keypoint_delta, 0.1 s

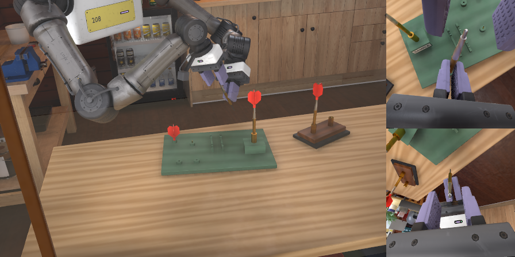R 44 417 1127, 38 91 18, -81 23 54, 36. L 85 488 1156, -21 70 -69, -83 25 50, 7. Base. Camera 620, -3 46 89, 100 6 0

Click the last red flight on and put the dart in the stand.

R481487495490507507478509481 L500500500506498496494501503
